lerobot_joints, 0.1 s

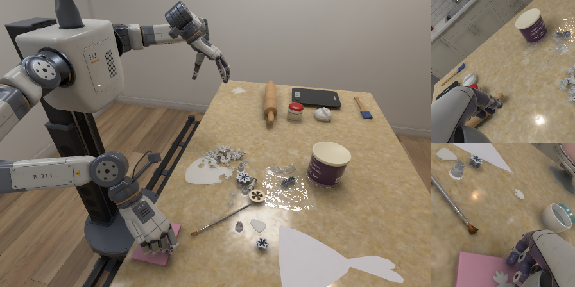R joints 31 79 -39 109 47 -64 60, 517 -468 7, 0 0 -100, 90 -44 0, 28, tips 15 17 107, 16 77 108, 6 44 75, -10 40 64, -22 40 58. L joints 90 31 -68 117 62 -104 76, 507 69 213, 0 0 -100, -100 0 0, 96, tips 15 12 123, 21 -106 124, 4 -106 125, -13 -107 122, -28 -104 102. Torso joints 699. Base. Camera 731 -769 563, -19 78 -60, 97 23 0
{"right_j1.pos": 30.7, "right_j2.pos": 79.2, "right_j3.pos": -39.4, "right_j4.pos": 109.1, "right_j5.pos": 47.0, "right_j6.pos": -64.3, "right_j7.pos": 60.3, "right_grip.pos": 29, "right_thumb_x.pos": 15.5, "right_thumb_y.pos": 17.1, "right_thumb_z.pos": 106.5, "right_index_x.pos": 16.0, "right_index_y.pos": 76.8, "right_index_z.pos": 107.6, "right_middle_x.pos": 6.1, "right_middle_y.pos": 43.8, "right_middle_z.pos": 74.5, "right_ring_x.pos": -9.5, "right_ring_y.pos": 40.2, "right_ring_z.pos": 64.4, "right_little_x.pos": -21.9, "right_little_y.pos": 39.7, "right_little_z.pos": 57.7, "left_j1.pos": 90.1, "left_j2.pos": 30.8, "left_j3.pos": -68.0, "left_j4.pos": 116.8, "left_j5.pos": 62.1, "left_j6.pos": -104.2, "left_j7.pos": 76.3, "left_grip.pos": 100, "left_thumb_x.pos": 15.0, "left_thumb_y.pos": 12.0, "left_thumb_z.pos": 123.1, "left_index_x.pos": 21.1, "left_index_y.pos": -105.6, "left_index_z.pos": 124.2, "left_middle_x.pos": 4.0, "left_middle_y.pos": -106.2, "left_middle_z.pos": 125.3, "left_ring_x.pos": -12.6, "left_ring_y.pos": -106.9, "left_ring_z.pos": 121.5, "left_little_x.pos": -28.2, "left_little_y.pos": -104.3, "left_little_z.pos": 102.2, "t1.pos": 699.1, "forward.pos": 0.0, "left.pos": 0.0, "turn_left.pos": 0.0}

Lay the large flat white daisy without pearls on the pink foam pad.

{"right_j1.pos": 30.7, "right_j2.pos": 79.2, "right_j3.pos": -39.4, "right_j4.pos": 109.1, "right_j5.pos": 47.0, "right_j6.pos": -64.3, "right_j7.pos": 60.3, "right_grip.pos": 30, "right_thumb_x.pos": 15.5, "right_thumb_y.pos": 16.9, "right_thumb_z.pos": 106.3, "right_index_x.pos": 15.9, "right_index_y.pos": 76.7, "right_index_z.pos": 107.6, "right_middle_x.pos": 6.1, "right_middle_y.pos": 43.8, "right_middle_z.pos": 73.9, "right_ring_x.pos": -9.5, "right_ring_y.pos": 40.3, "right_ring_z.pos": 66.1, "right_little_x.pos": -20.9, "right_little_y.pos": 38.8, "right_little_z.pos": 59.8, "left_j1.pos": 90.1, "left_j2.pos": 30.7, "left_j3.pos": -68.0, "left_j4.pos": 116.7, "left_j5.pos": 62.1, "left_j6.pos": -104.2, "left_j7.pos": 76.3, "left_grip.pos": 100, "left_thumb_x.pos": 15.0, "left_thumb_y.pos": 12.0, "left_thumb_z.pos": 123.1, "left_index_x.pos": 21.1, "left_index_y.pos": -105.6, "left_index_z.pos": 124.2, "left_middle_x.pos": 4.0, "left_middle_y.pos": -106.2, "left_middle_z.pos": 125.3, "left_ring_x.pos": -12.6, "left_ring_y.pos": -106.9, "left_ring_z.pos": 121.5, "left_little_x.pos": -28.2, "left_little_y.pos": -104.3, "left_little_z.pos": 102.2, "t1.pos": 699.2, "forward.pos": 0.0, "left.pos": -0.1, "turn_left.pos": 0.0}
